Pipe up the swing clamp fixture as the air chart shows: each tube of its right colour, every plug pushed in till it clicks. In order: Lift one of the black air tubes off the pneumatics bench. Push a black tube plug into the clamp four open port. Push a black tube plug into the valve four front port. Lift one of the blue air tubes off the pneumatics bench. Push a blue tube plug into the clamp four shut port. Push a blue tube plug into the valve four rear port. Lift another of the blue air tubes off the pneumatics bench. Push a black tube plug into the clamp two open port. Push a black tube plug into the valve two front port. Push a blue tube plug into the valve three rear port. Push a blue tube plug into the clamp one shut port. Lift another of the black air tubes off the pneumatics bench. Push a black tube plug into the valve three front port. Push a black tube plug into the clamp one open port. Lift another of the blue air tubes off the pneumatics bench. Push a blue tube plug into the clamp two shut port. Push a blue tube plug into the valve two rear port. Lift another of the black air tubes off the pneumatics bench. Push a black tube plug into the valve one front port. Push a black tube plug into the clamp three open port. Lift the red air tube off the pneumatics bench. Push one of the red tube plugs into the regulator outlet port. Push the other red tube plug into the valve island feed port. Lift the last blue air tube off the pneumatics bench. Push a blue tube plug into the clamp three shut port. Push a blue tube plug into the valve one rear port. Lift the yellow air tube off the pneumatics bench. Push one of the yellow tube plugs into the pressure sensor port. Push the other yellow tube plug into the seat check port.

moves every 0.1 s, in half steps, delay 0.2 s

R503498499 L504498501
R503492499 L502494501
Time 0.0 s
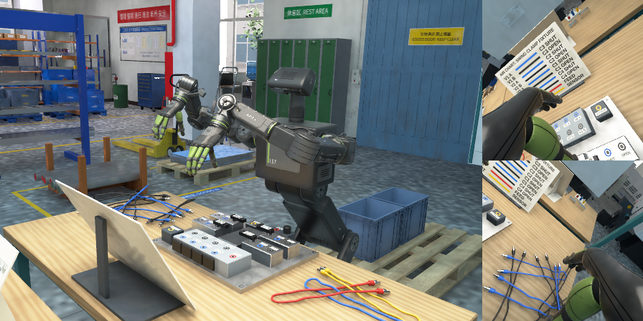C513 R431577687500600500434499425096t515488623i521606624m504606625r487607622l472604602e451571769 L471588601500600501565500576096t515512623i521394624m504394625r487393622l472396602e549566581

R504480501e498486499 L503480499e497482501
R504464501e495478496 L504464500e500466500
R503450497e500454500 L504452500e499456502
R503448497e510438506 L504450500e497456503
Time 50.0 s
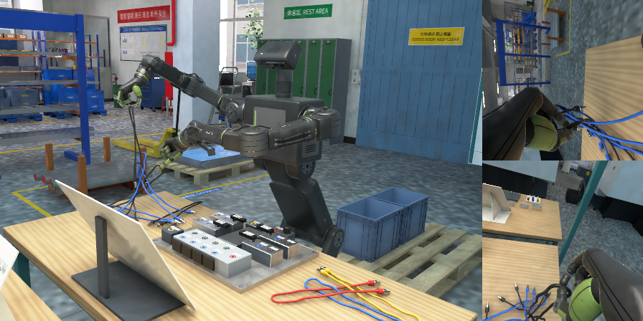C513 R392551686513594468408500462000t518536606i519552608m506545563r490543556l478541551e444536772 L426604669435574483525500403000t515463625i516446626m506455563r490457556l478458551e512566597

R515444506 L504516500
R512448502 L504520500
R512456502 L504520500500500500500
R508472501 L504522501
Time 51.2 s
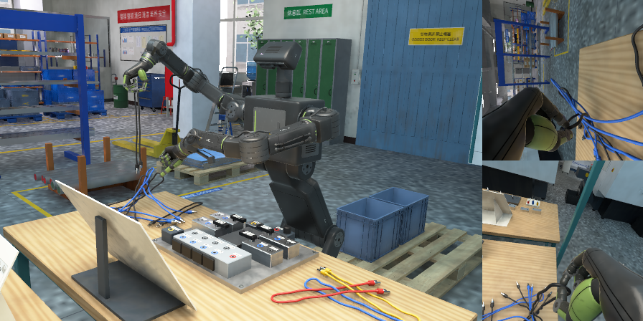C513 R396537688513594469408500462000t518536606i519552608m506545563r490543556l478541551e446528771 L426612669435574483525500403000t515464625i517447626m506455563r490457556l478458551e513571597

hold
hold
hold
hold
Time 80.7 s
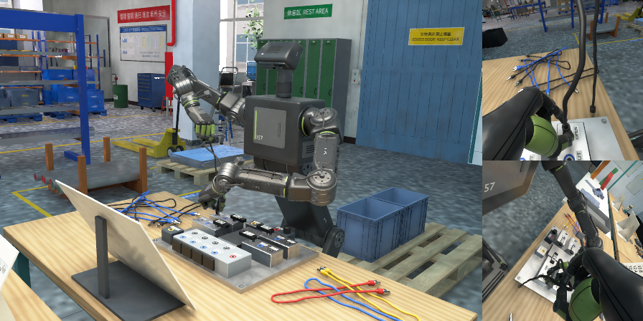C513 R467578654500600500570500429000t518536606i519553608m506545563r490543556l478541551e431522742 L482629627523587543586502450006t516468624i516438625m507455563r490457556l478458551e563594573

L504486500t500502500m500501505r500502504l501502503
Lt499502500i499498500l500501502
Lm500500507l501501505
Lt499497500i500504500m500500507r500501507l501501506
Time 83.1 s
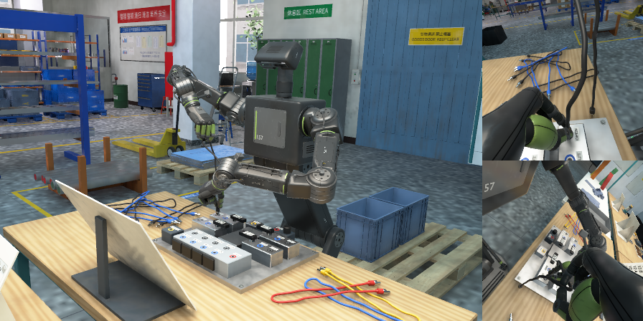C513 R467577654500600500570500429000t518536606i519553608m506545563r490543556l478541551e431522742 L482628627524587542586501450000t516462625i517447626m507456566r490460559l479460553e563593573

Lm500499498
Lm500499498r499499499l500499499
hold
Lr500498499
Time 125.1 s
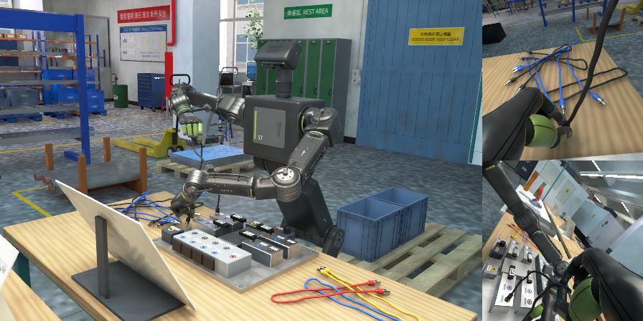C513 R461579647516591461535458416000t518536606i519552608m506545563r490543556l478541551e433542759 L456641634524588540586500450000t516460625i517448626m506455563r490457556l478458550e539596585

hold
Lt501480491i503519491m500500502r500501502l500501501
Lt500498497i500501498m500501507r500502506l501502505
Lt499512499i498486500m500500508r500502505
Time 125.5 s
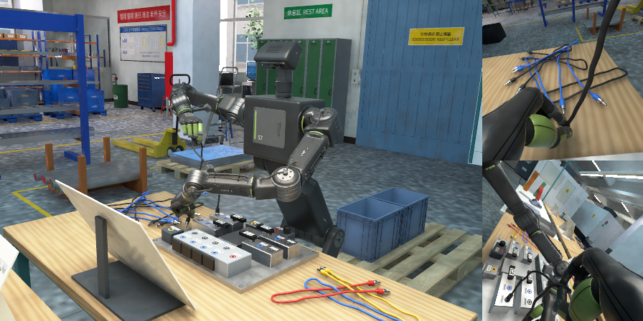C513 R461579647516591461535458416000t518536606i519553608m506545563r490543556l478541551e433542759 L456641634524588540586500450000t516460625i517448626m506455563r490457556l478458551e538596585

Lt499515500i498483500m500500506r500502507l501501507
Lt499515501i498485500r500501505
Lt499506500i499494500m500500502
Lt500501500i500499500r500500502l500500501
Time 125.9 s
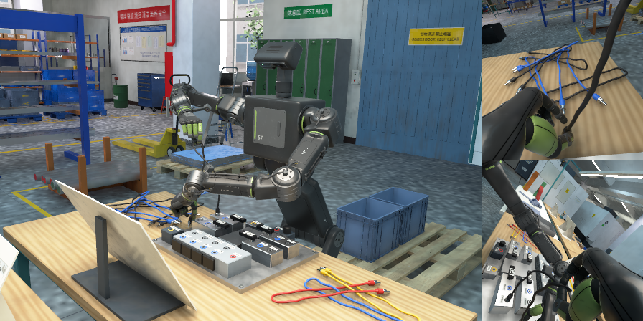C513 R461579647516591461535458416000t518536606i519553608m506545563r490543556l478541551e433542759 L456641634524588540586500450014t515473624i515433625m507456571r490460564l479461558e538596585

L503496499m500500502r500500501
L497486492i500501500
L490474481m500501501
L484460470
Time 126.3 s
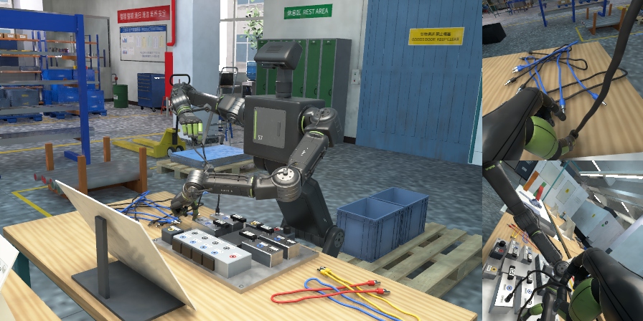C513 R461579647516591461535458416000t518536606i519553608m506545563r490543556l478541551e433542759 L456640634524588540586500450015t515474624i515432625m507456573r490460566l479461559e538595585

L482452463e479466492
L482444452503500499500
L484442442
L486456437503500499500
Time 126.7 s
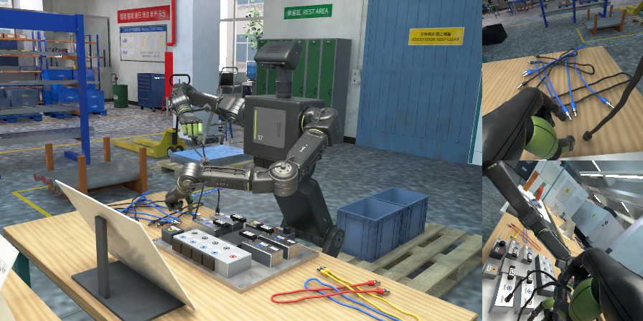C513 R461579647516591461535458416000t518536606i519553608m506545563r490543556l478541551e433542759 L452630626524588541586500449015t515474624i515432625m507457574r490460566l479461559e535589583

L488474437503500499500
L489490444503500499500
L492500454
L497502475
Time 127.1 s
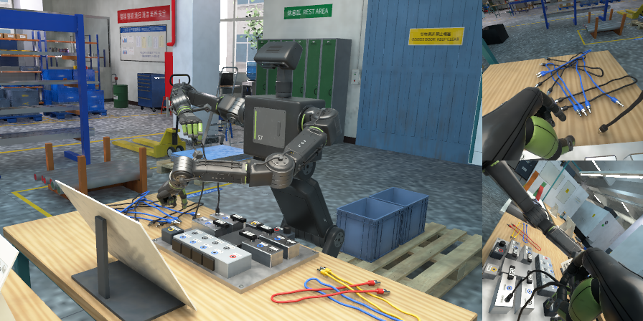C513 R461579647516591461535458416000t518536606i519553608m506545563r490543556l478541551e433542759 L448624613525587543586500449015t515474624i515432625m507457574r490460566l479461559e531584584

L501500492
hold
hold
L514504520496500505500
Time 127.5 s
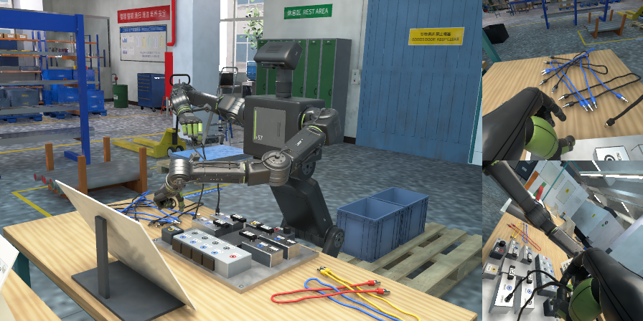C513 R461579647516591461535458416000t518536606i519553608m506545563r490543556l478541551e433542759 L447625609525587543586500449015t515474624i515432625m507457574r490460566l479461559e529583584

L525512540492500510500
L536522557488500515500e552526475
L540528567486502518500
L540538567488502521500
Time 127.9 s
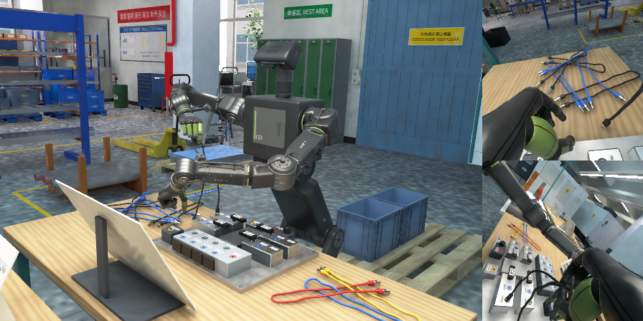C513 R461579647516591461535458416000t518536606i519553608m506545563r490543556l478541551e433542759 L451628616519591538586503449015t515474624i515432625m507457574r490460566l479461559e537587581

L535548559488502521500
L531546548490502515500
L525538540494502510500
L518526531
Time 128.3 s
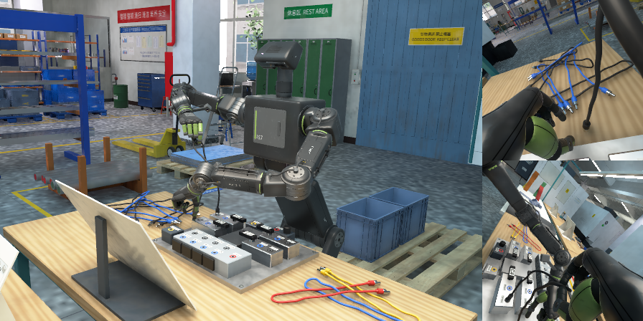C513 R461579647516591461535458416000t518536606i519553608m506545563r490543556l478541551e433542759 L458638629507596528585510447015t515474624i515432625m507457574r490460566l479461559e547594579

L517516524
L510504513
hold
L502498501
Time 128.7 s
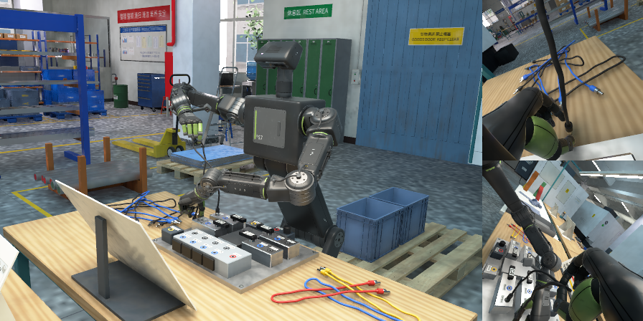C513 R461579647516591461535458416000t518536606i519553608m506545563r490543556l478541551e433542759 L461642634505596527584511447015t515474624i515432625m507457574r490460566l479461559e549597580

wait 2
L504502501
L504504501t500495500i500504500
hold
Li500505500
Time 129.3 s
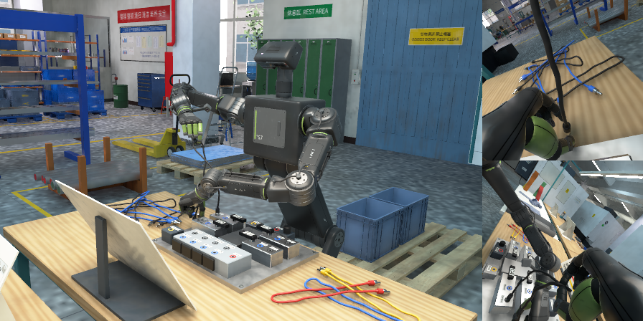C513 R461579647516591461535458416000t518536606i519553608m506545563r490543556l478541551e433542759 L461643634505596528584511447013t515473624i515433625m507457574r490460566l479461559e549598580

Lt500496500i500505500
Lt500496500i500505500
Lt500496500i501505500
Lt500498500i500501500
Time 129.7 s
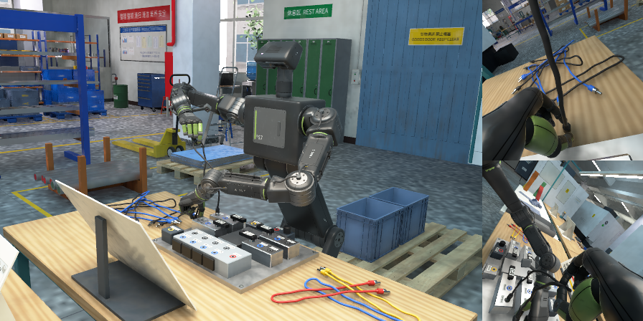C513 R461579647516591461535458416000t518536606i519553608m506545563r490543556l478541551e433542759 L461643634505596528584511447004t515467624i515439626m507457574r490460566l479461559e549598580

Lt500492497i501509497m500500499r500500499l500500499
Lt502484494i503516493m500500497r500500497l500500497
Lt502478491i504522490
Li504521491m500500497r500500497l501500497
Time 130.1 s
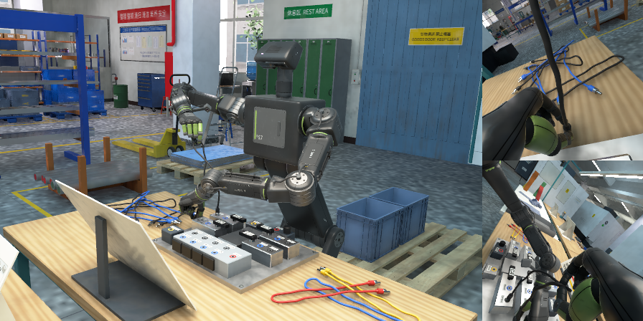C513 R461579647516591461535458416000t518536606i519553608m506545563r490543556l478541551e433542759 L461643634505596528584511447002t515466624i516441625m507457573r490460565l479461558e549598580

Lm500500497r500500497l501499498
Lm500500497r500500497l501499498
Lt504479492i501521491m500500497r500500497l500500498
hold
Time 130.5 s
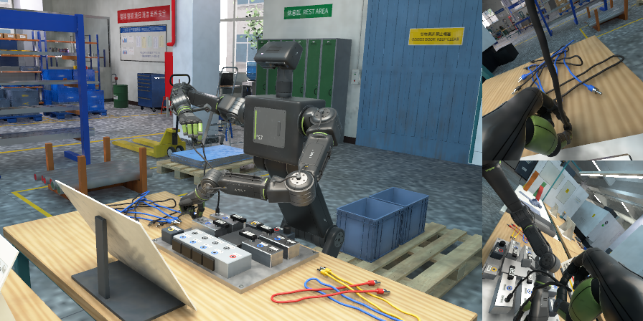C513 R461579647516591461535458416000t518536606i519553608m506545563r490543556l478541551e433542759 L461643634505596528584511447000t513464623i520442625m507456569r490460561l479460555e549598580

Lt507480492i499522490m500500497r500499497l500500498
hold
Lt509479491i499522489m500500497l500499498
Li500523489m500499498r500499499
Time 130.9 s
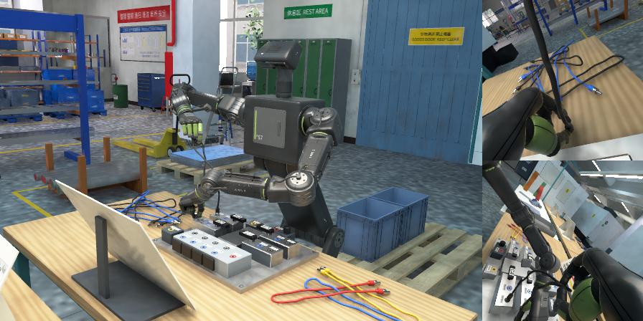C513 R461579647516591461535458416000t518536606i519553608m506545563r490543556l478541551e433542759 L461643634505596528584511447000t512463623i520443625m507456565r490459558l479460553e549598580

Lt510478491i502522490l500499499
Lt502483493m500499499r499499499l500499499
Lt499506503i498492503m500500502r499500501l500500501
Lt499502503i498496503m499501511r500501509l501502509
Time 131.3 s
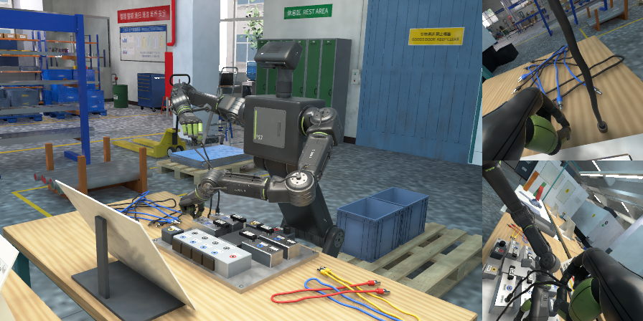C513 R461579647516591461535458416000t518536606i519553608m506545563r490543556l478541551e433542759 L461643634505596528584511447000t516458622i518449623m507455563r490458557l478459551e549598580

Lt500500502i498498502
Lt500496501i500503501
Lt501497499i501505499r500500502l500500501
Lt501487495i502514495m500500499r500500499l500500498
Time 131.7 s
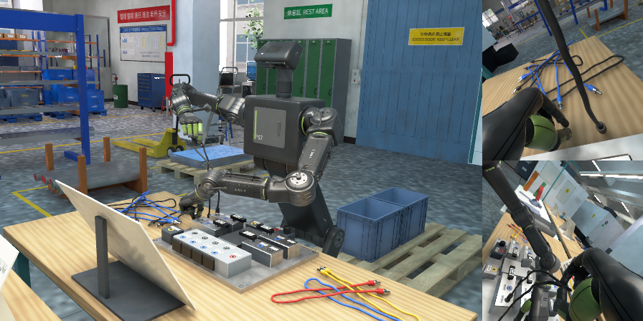C513 R461579647516591461535458416000t518536606i519553608m506545563r490543556l478541551e433542759 L461643634505596528584511447000t515460625i516445626m506457574r490459565l479461560e549598580

Lt502477490i504523489m501500497r500500497
Lt502481493i503518493l501500497
Lt502489496i502511496m500500497r500500498
L502496501t501496498i500505498m500500499
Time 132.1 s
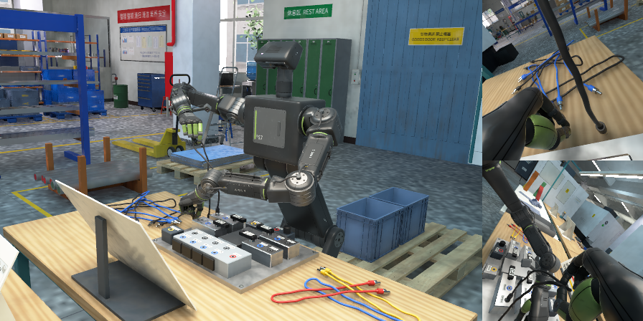C513 R461579647516591461535458416000t518536606i519553608m506545563r490543556l478541551e433542759 L461643634505596528584511447000t514457624i518448626m507456571r490459563l479461557e549598580

L503492499t501500499i500501499m500500502r500500502l500500501
L502472490t500516500i498485500m500500504l500500502
L500452478t500517500i498483500
L497432464r500500502l500500502
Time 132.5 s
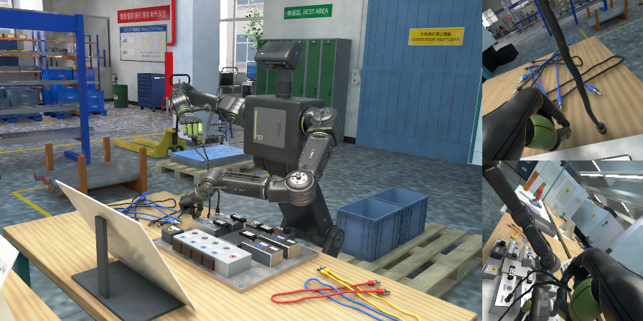C513 R461579647516591461535458416000t518536606i519553608m506545563r490543556l478541551e433542759 L461640633505596528584511447000t515461624i517445626m506457573r490460564l479461558e549597580

L492420454t500506500i499494500
L492420450
L494428450
L495442457t500499500
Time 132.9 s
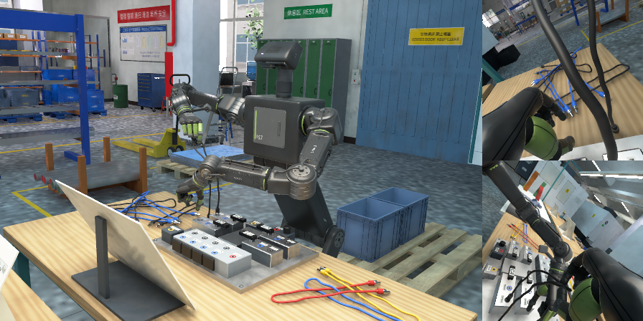C513 R461579647516591461535458416000t518536606i519553608m506545563r490543556l478541551e433542759 L459625624505596527584511447017t515475624i515431626m506456574r490460566l479461559e548589576

L498454467
L499472480
hold
hold
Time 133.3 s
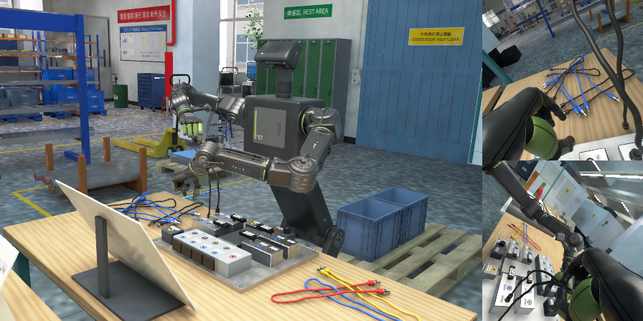C513 R461579647516591461535458416000t518536606i519553608m506545563r490543556l478541551e433542759 L458615617505596527584511447016t515474624i515431626m506456574r490460566l479461559e548584574

hold
R498484506
R488470508
R474468501
R462474492
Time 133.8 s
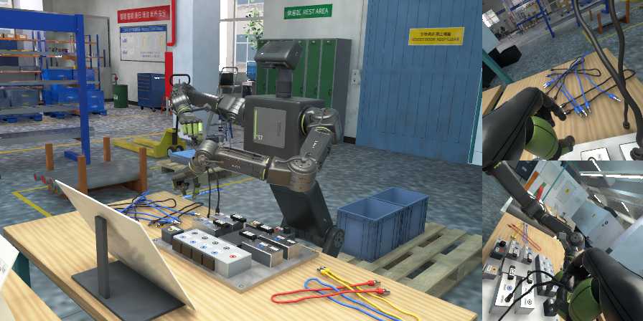C513 R460577648516591461535458416000t518536606i519553608m506545563r490543556l478541551e433543761 L458615617505596527584511447016t515474624i515431626m506456574r490460566l479461559e548584574

R456492485
R460510487
R493516506
R530514529
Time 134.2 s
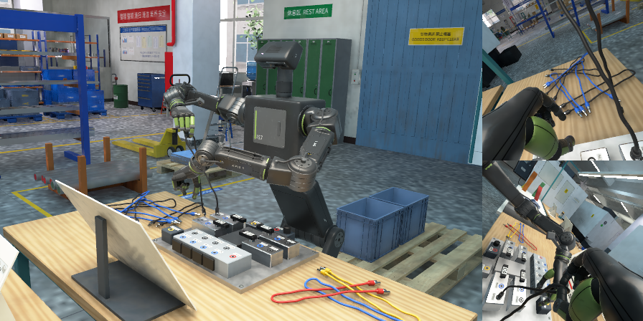C513 R450574646516591461535458416000t518536606i519552608m506545563r490543556l478541551e432542758 L458615617505596527584511447016t515474624i515431626m506456574r490460566l479461559e548584574

R549512540
R553514540
R553512535
R548512531
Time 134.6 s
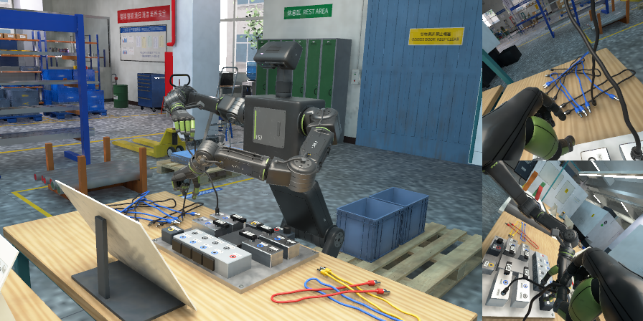C513 R458578653516591461535458416000t518536606i519552608m506545563r490543556l478541551e436548766 L458615617505596527584511447016t515474624i515431626m506456574r490460566l479461559e548584574

R541510527
R533506521
R519502512
L502500501501500498500
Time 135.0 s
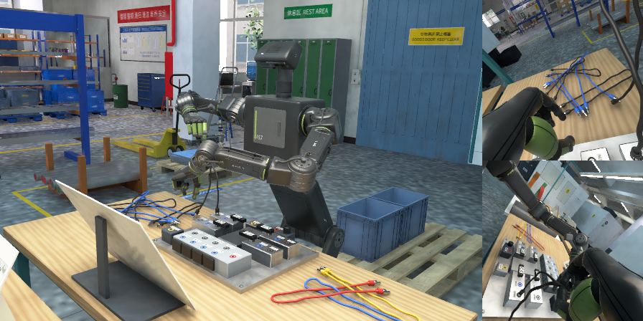C513 R466580659516591461535458416000t518536606i519553608m506545563r490543556l478541551e440554771 L458615617505596527584511447016t515474624i515431626m506456574r490460566l479461559e548584574

L497510503508498490500
L490520505514496482500
L487526506518498477500
L486526508518498477500
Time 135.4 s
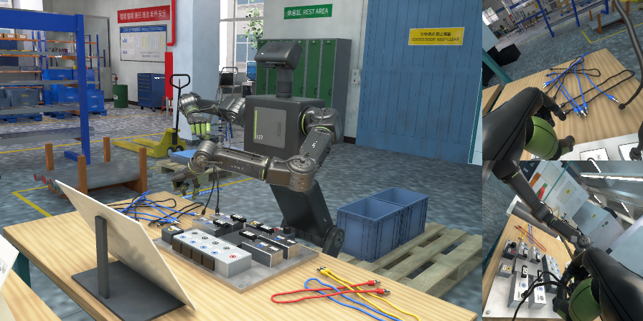C513 R467580659516591461535458416000t518536606i519553608m506545563r490543556l478541551e440554771 L457617618512594533585507448016t515474624i515431626m506456574r490460566l479461559e544585575

L487528510514498482500e463502522
L487528510510500487500
L494516504
L501506503
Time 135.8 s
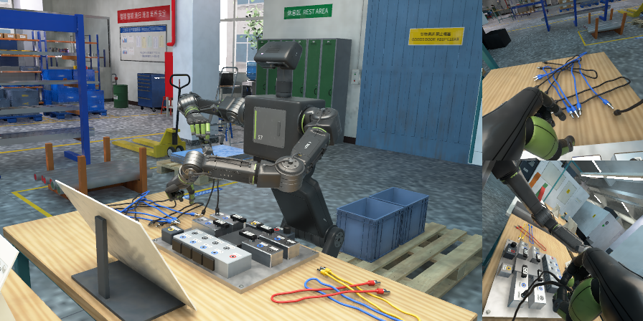C513 R467580659516591461535458416000t518536606i519553608m506545563r490543556l478541551e440554771 L454624620525587543586500449016t515474624i515431626m506456574r490460566l479461559e537586580

hold
hold
L503498499
hold
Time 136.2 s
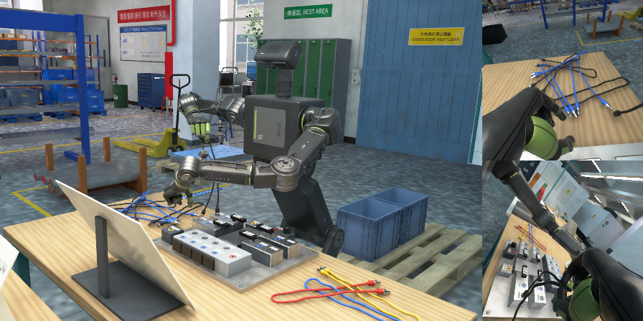C513 R467580659516591461535458416000t518536606i519553608m506545563r490543556l478541551e440554771 L454625620525587543586500449016t515474624i515431626m506456574r490460566l479461559e536586581

hold
hold
hold
hold
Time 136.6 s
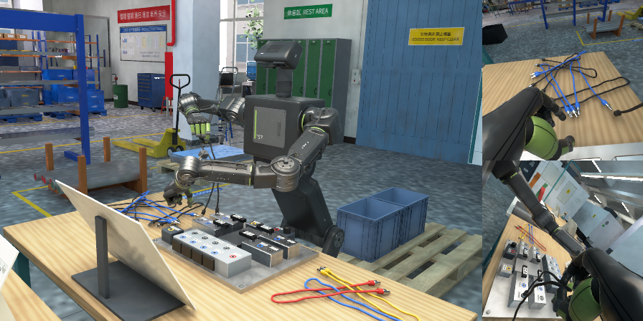C513 R467580659516591461535458416000t518536606i519553608m506545563r490543556l478541551e440554771 L453625620525587543586500449016t515474624i515431626m506456574r490460566l479461559e536586581

hold
hold
hold
hold
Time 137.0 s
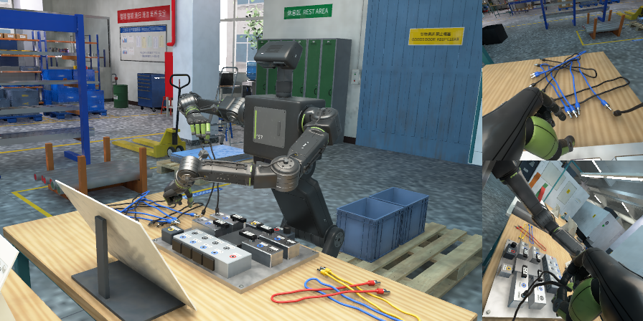C513 R467580659516591461535458416000t518536606i519553608m506545563r490543556l478541551e440554771 L453625620525587543586500449016t515474624i515431626m506456574r490460566l479461559e536586581

hold
hold
hold
hold
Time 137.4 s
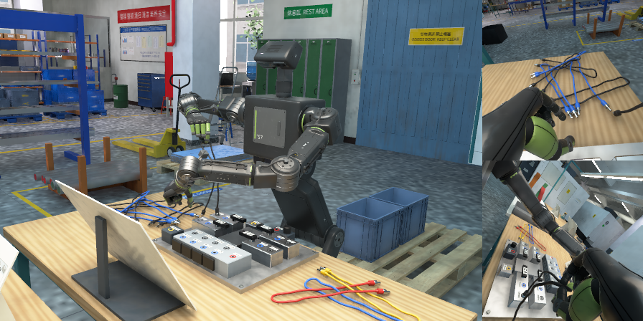C513 R467580659516591461535458416000t518536606i519553608m506545563r490543556l478541551e440554771 L453625620525587543586500449016t515474624i515431626m506456574r490460566l479461559e536586581

hold
hold
hold
hold
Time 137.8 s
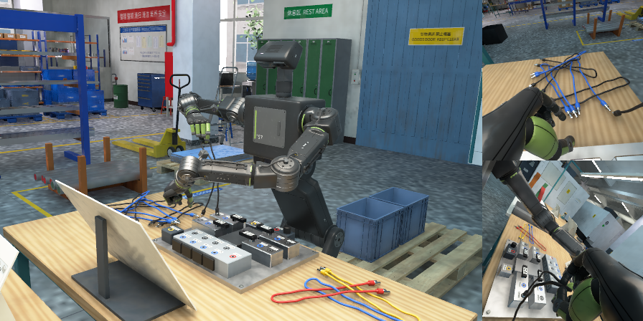C513 R467580659516591461535458416000t518536606i519553608m506545563r490543556l478541551e440554771 L453625620525587543586500449016t515474624i515431626m506456574r490460566l479461559e536586581

L507506520500510506500
L514516542499520514500
L516522553500524517500
L516522553500524517500
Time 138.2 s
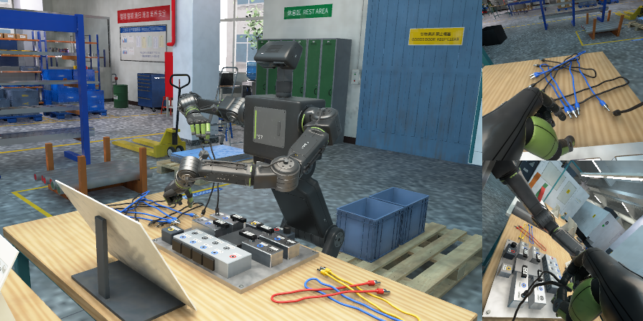C513 R467580659516591461535458416000t518536606i519553608m506545563r490543556l478541551e440554771 L454626623525588542583503445016t515474624i515431626m506456574r490460566l479461559e536589582

L516522553502526518500
R504498500 L517524551504526519500
L517524551504526519500
L517522551504526519500
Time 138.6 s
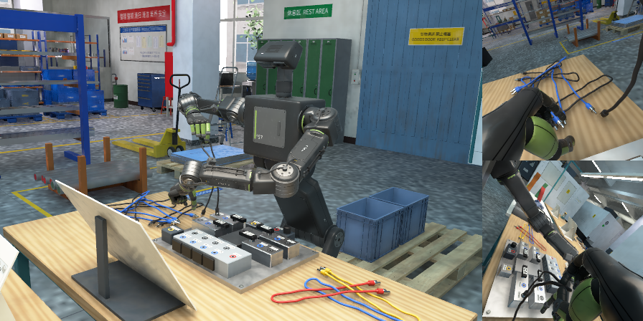C513 R467580659516591461535458416000t518536606i519553608m506545563r490543556l478541551e440554771 L457631634520590538570514430016t515474624i515431626m506456574r490460566l479461559e537595586

L518522552504528517500
L522524549507528516500
L528526545508524514500e502522516
L532524538506518511500
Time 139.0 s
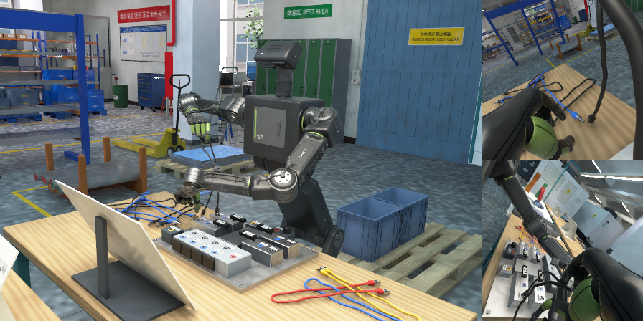C513 R467580659516591461535458416000t518536606i519553608m506545563r490543556l478541551e440554771 L460637646516591537552524418016t515474624i515431626m506456574r490460566l479461559e536601591

L532518528502510507500
L530512518
L518504509
hold
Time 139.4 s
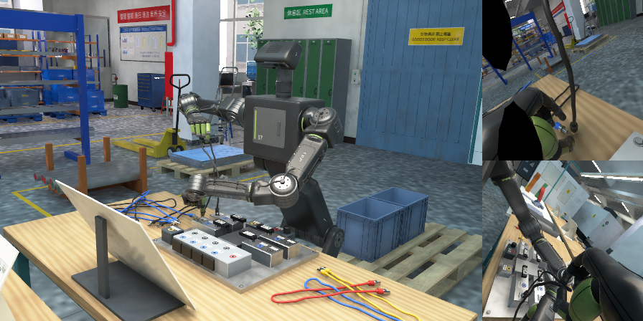C513 R467580659516591461535458416000t518536606i519553608m506545563r490543556l478541551e440554771 L466642653513591538541530414016t515474624i515431626m506456574r490460566l479461559e539604592

hold
hold
L501500496
L502502494t500496500i500504500
